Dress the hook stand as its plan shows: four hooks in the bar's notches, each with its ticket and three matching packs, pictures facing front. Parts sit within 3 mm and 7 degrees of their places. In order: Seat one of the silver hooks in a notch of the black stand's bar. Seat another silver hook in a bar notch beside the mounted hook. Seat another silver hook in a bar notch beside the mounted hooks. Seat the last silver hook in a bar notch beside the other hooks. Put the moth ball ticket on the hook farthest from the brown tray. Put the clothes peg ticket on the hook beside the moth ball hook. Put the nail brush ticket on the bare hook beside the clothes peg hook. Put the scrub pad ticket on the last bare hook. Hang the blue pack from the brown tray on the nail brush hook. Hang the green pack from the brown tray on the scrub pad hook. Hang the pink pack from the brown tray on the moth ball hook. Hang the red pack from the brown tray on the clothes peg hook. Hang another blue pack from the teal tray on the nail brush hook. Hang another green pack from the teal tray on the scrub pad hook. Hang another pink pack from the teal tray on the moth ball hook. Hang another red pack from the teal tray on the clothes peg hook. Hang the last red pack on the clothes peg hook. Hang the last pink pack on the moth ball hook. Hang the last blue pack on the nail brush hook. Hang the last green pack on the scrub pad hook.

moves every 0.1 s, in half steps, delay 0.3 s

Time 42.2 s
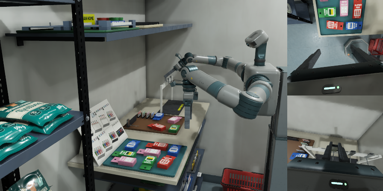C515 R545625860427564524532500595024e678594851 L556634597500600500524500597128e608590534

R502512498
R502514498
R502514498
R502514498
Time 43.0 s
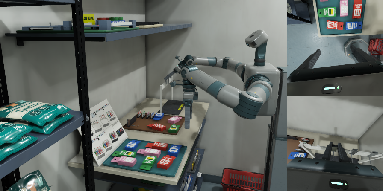C515 R544631860427564524531500595024e679596851 L556634597500600500524500597128e608590534

R502504498
R502502498500500500517
hold
hold
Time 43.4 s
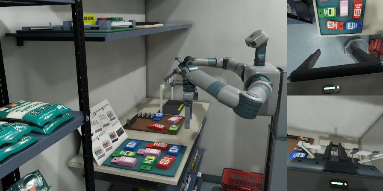C515 R544632860427564524531500595024e679596851 L556634597500600500524500597128e608590534

hold
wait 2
R507472493
R511448484500500500497
R510432449
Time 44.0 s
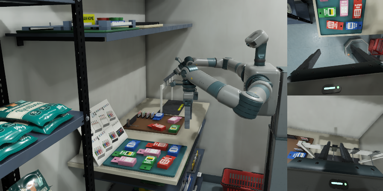C515 R544633860427564524531500595041e679596851 L556634597500600500524500597128e608590534

R501438409e472480497
R488460369e451480493
R476484347
R470506337
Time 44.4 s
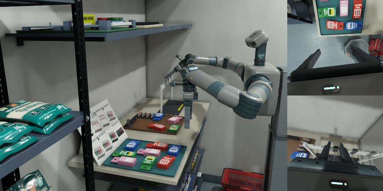C515 R546626856427564524531500595038e679595851 L556634597500600500524500597128e608590534

R462518336
R455530339500502500500
R446538345e371502463
R433548351
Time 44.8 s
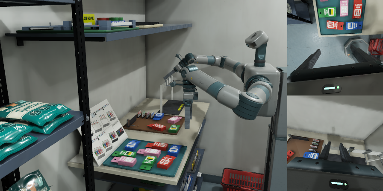C515 R542623832427564524532500595038e670593850 L555634596500600500524500597128e608591534

R423552357500500502500
R414560363
R409562371e358528422
R406566374
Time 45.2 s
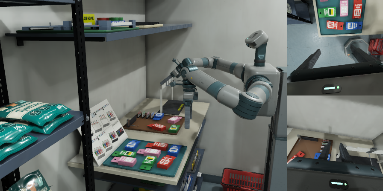C515 R532630808427564525533500595038e651593845 L555634597500600500524500597128e608590534

R403566380
R400570383
R395570386e385546390
R393574390e392544384
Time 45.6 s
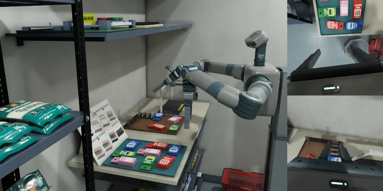C515 R515642784427564525533500595038e623599829 L555634596500600500524500597128e608590534

R392574394502500502500e399542377
R389574397
R391574400
R392572404500500502500
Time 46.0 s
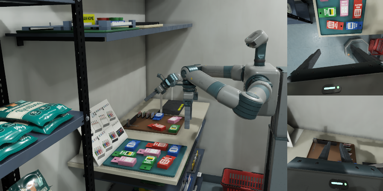C515 R497654766427564525533500594038e604606811 L555634596500600500524500597128e608590534

R399568411
R416556427
R435542445
R461524468
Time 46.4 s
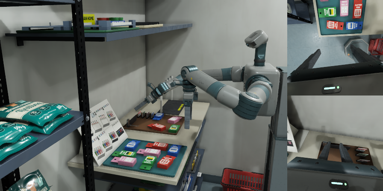C515 R479666750428564526533499594038e592613789 L555634596500600500524500597128e608590534

hold
hold
hold
hold
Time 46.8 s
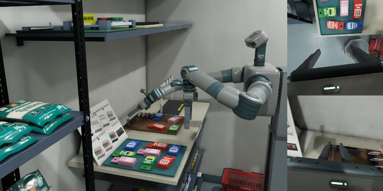C515 R471672742427564526533499594038e588617777 L555634596500600500524500597128e608590534

hold
R502498502
R502500502
R495512505
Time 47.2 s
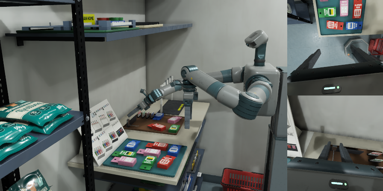C515 R470672742427563526533500594038e587617776 L555634596500600500524500597128e608590534

R488526508
R484536511
R484536509
R486532508
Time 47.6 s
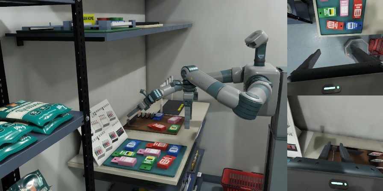C515 R470673743427563526533500594038e587617776 L556634596500600500524500597128e608590534

R491528506
R495518505
hold
R502500502
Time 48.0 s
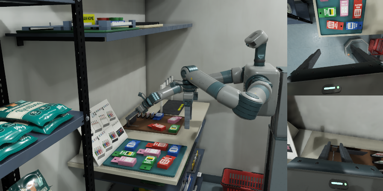C515 R467679744427563526533500594038e587621773 L555634596500600500524500597128e608590534

R502498502500500502496
hold
R504498501500500500496
R504498501
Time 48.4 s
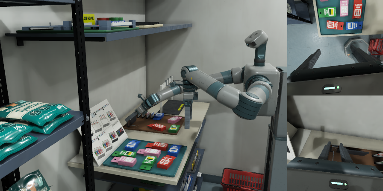C515 R466681744427563526533500594038e587622771 L555634596500600500524500597128e608590534

R504496501500500500496
hold
R502496500500500500496
hold
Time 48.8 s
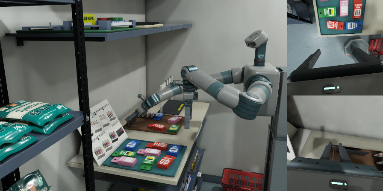C515 R466681744427563526533500594026e587622771 L555634596500600500524500597128e608590534

R502498500500500500496
hold
hold
R504498503
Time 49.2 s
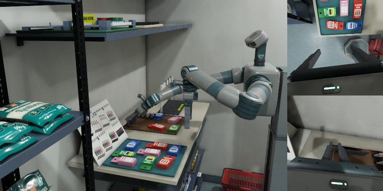C515 R466681744427563526533500594024e587622771 L555634596500600500524500597128e608590534

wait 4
R504498503
R503498505
hold
hold
hold
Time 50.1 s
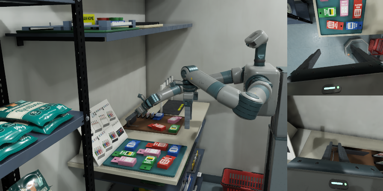C515 R466681744427563526533500594024e587622771 L555634596500600500524500597128e608590534

hold
R504472503
R505444505e498466512
R516416513e500450533
R533404529
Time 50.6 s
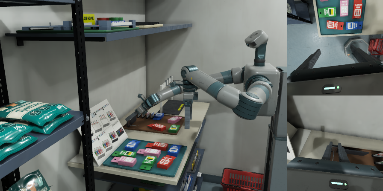C515 R466681745427563526533500594024e587622772 L555634596500600500524500597128e608590534

R563404553
R589408576
R608418596
R619426604
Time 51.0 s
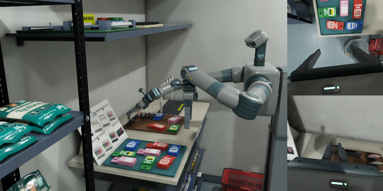C515 R469669747427563526533500594024e587616777 L555634596500600500524500597128e608590534

R622432607498500498500e584460638
R626438608e589460629
R626440608e600460625
R628444610e606464616
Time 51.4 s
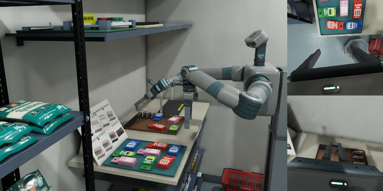C515 R485656761426563526533500594024e596609799 L555634596500600500524500597128e608590534

R627444612e617468612
R627448614e623470603
R623446615
R620448617
